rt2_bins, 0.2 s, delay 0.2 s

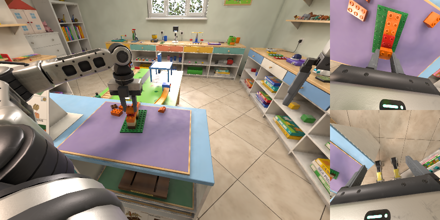R 462 -55 263, 0 0 -100, 0 -100 0, 110. L 341 443 104, 0 0 -100, 64 -77 0, 30. Base. Head 40 36. Camera 107 57 407, 62 52 -59, 65 -76 0

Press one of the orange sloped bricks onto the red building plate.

0 128 128 128 128 128 128 0 128 128 125 128 128 128 255 128 128 128 128 128
